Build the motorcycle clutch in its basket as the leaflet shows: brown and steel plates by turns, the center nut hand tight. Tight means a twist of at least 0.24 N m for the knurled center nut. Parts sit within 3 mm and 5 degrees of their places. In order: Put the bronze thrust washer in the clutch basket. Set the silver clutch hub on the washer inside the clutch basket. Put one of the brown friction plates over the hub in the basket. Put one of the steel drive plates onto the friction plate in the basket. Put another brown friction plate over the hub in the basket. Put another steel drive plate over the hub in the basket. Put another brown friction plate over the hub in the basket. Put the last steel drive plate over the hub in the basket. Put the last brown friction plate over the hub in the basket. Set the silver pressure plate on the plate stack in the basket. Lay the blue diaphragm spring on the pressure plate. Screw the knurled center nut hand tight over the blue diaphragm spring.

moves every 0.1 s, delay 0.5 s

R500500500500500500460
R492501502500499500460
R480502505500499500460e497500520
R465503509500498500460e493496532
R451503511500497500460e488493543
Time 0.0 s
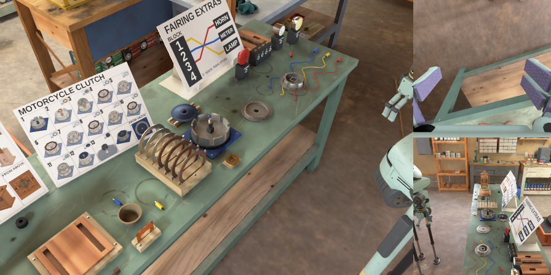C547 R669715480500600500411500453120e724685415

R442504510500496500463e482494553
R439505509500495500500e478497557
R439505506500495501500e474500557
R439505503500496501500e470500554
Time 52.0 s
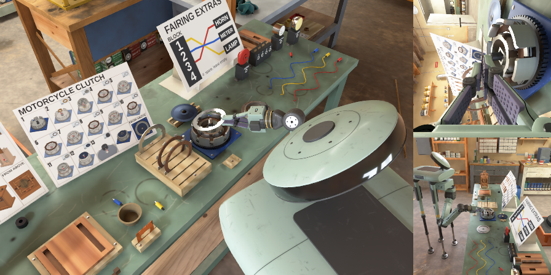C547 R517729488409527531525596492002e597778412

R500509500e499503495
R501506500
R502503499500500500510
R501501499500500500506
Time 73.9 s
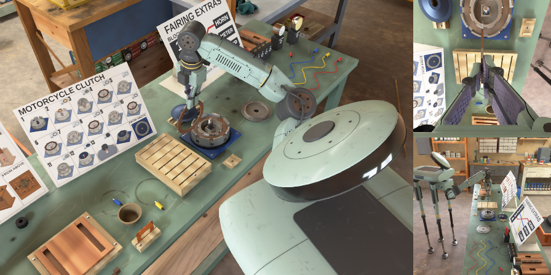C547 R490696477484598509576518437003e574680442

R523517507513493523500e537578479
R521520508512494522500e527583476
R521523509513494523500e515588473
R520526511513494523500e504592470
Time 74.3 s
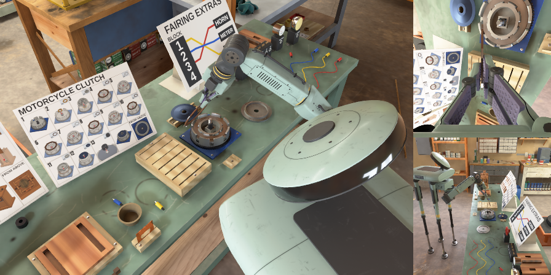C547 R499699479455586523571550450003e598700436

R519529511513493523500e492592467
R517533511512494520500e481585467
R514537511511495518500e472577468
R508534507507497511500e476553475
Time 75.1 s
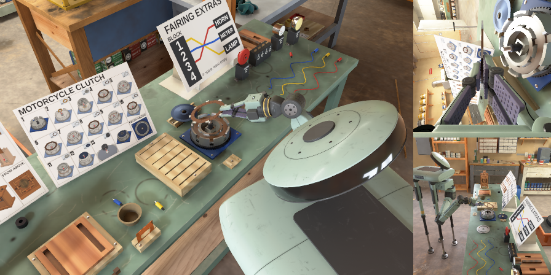C547 R517719486410528533526596489003e603771412

hold
R500500500
hold
R500501500500499501500
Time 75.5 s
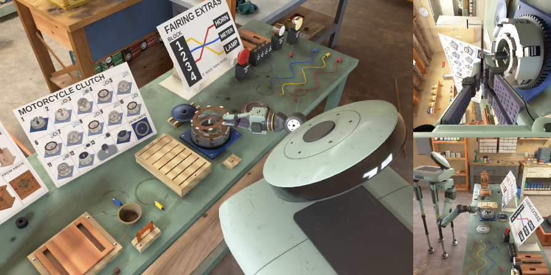C547 R518729488408520533519598494003e599780407

R500505500
R499510500
R499512501
R500512500
R500511500
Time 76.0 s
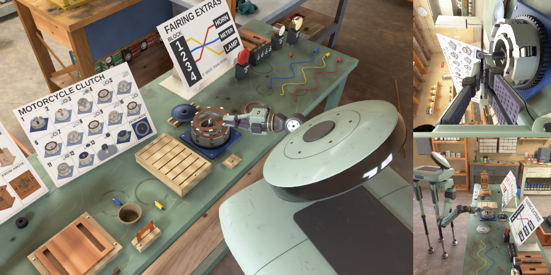C547 R518729488408521533520598493003e599780407

R500510500500500500510
R500506500500500500506
hold
hold
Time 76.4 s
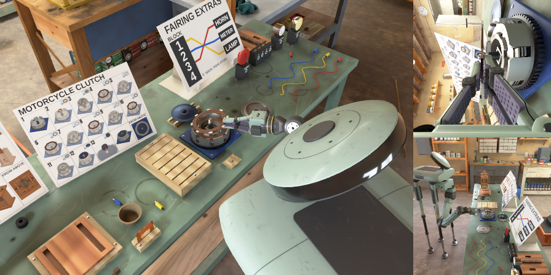C547 R518734488407520532519598494003e597783405

R501500500
R505499498
R510498497
R512497496e507497495
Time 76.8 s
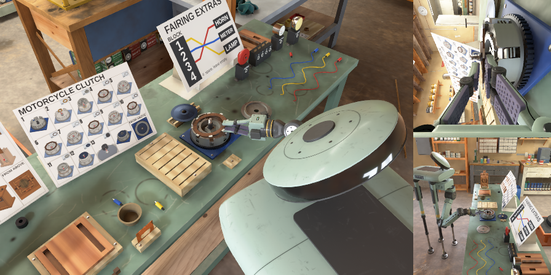C547 R518737488407520532519598494012e595785404

R511497496
R507498497
hold
hold
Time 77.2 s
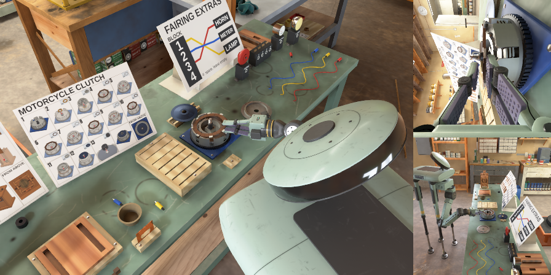C547 R519737487407520532519598494012e596785403

hold
R500491500498500493500
R501481502495500486540
R506479507493500480540
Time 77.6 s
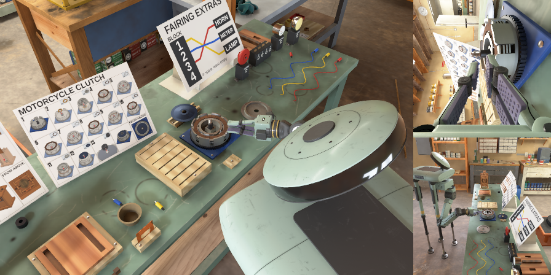C547 R523736486407520532519598494012e597785402

R510485515493499477540
R516496525493498475540e518430534
R520506531493498474540e509434532
R522512534493498474540e500440530
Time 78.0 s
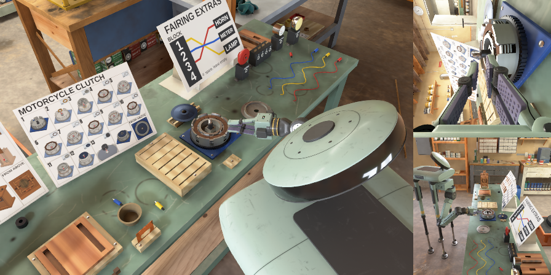C547 R523732486410530531528596490012e603776406

R523513536493498473540
R522513535493498473540
R522514536493498473540
R521515535493498474540
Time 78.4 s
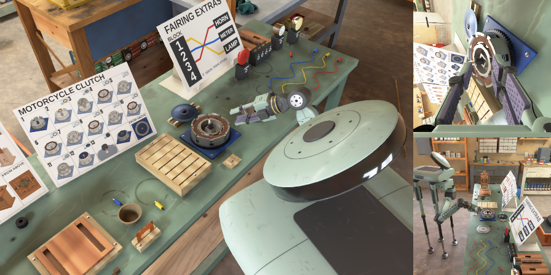C547 R529730495425562524559578482041e611749420

R522516536493497473540e466455529
R521516534493497473533e462454526
R520515533494498474500e457460525
R515516524496499481500e466480518
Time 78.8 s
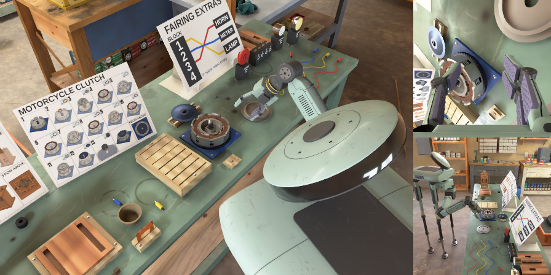C547 R538735510454588514585548478077e604727433

R509518515498499488500e479496511
R505516507e493502504
R501509503
R501504500
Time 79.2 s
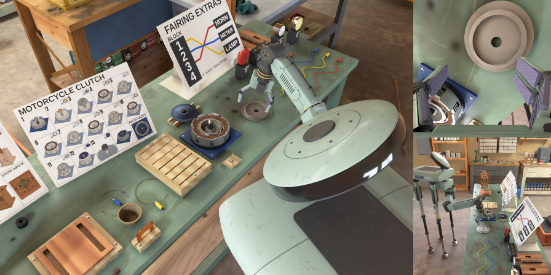C547 R548741526492600501598508479116e588708445

hold
hold
hold
R501509501
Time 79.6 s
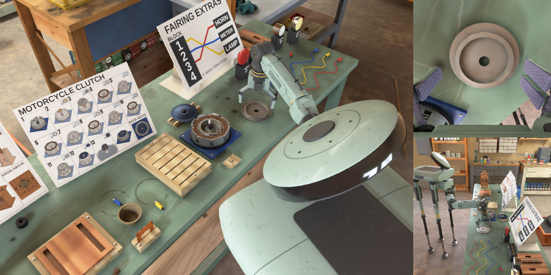C547 R550746529499600500598500480119e582707448

R502517501
R502518501500500499500
R501513500500500499474
R500507500
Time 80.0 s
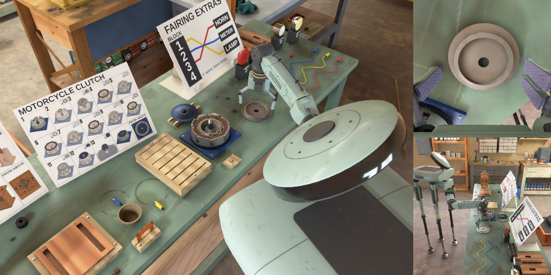C547 R550747529500600500598500480119e583708448

hold
hold
hold
hold
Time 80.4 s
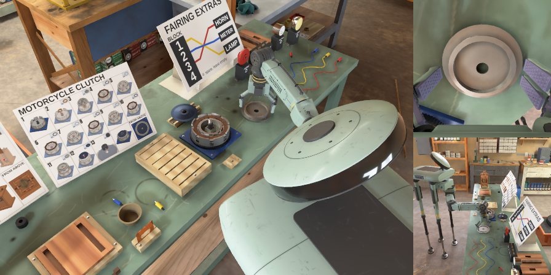C547 R550753529500600500598500480119e584711448

hold
hold
R498488500
R495476499
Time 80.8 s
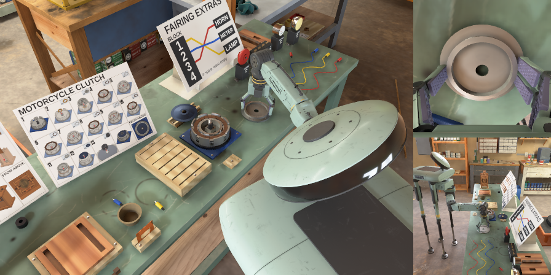C547 R551754529500600500598500480102e584712448

R483467498
R470465497
R458465496e475473505
R454466495e473470503
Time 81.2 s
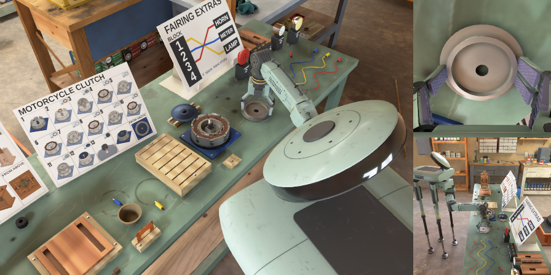C547 R550752529500600500598500480102e584711448

R453467492e472476504
R452469488500500501500e474483504
R455474479e485487500
R459479469e495489498
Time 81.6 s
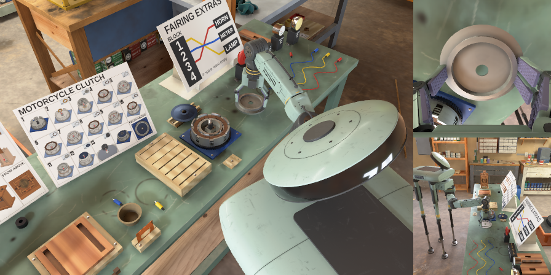C547 R539739528500600500598500480102e576703450

R465487459e508494495
R470493452e515497494
R475497450e516499494
R480500454e513499495
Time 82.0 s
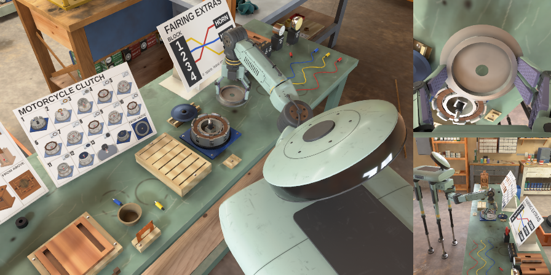C547 R519726522500600500598500480102e566694451

R486506466e511496494
R491510480e508492494
R497509492e505495496
R499506498
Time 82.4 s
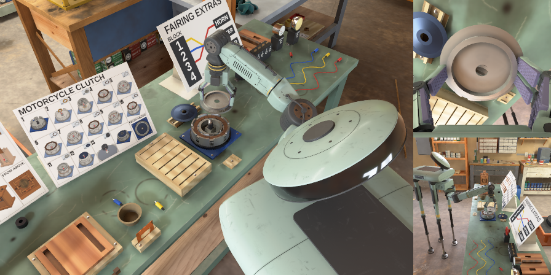C547 R506722504500600501598500480102e571692449

hold
hold
R501500500
hold
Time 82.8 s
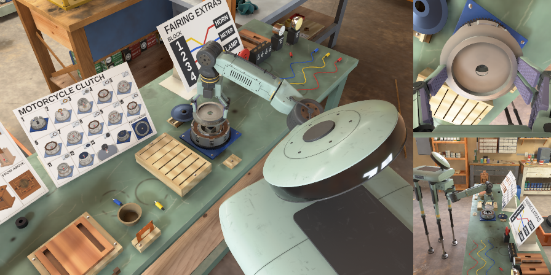C547 R501726494500600500598500480102e574690447

R500501500
R500507500
R501514500
R501519500
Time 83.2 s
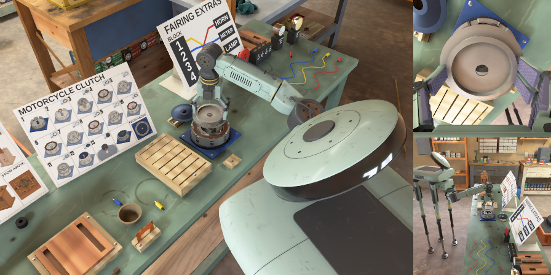C547 R501726494500600500598500480102e574691447

R501518500
R500516500e503505500
R500514500
R500512500500500499500
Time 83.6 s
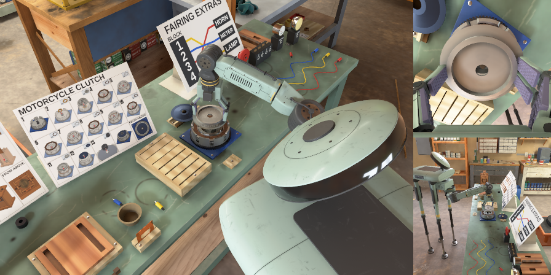C547 R501730494500600500598500480102e575693447

R500510500500500499510
R500505500500500500508
R500502500
hold
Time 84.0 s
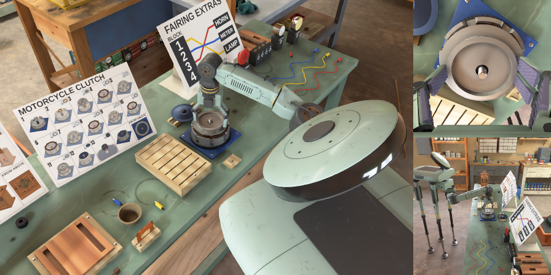C547 R502737494500600500598500480102e577696448

hold
hold
hold
hold
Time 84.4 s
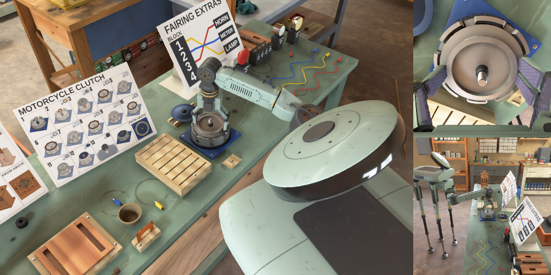C547 R502740494500600500598500480110e577697448

R500487500
R500472500
R496459504500504500500e487478498
R491455511500509500510e478474499
R478466524500515500500e461480506
R466483537500519500500e444490512
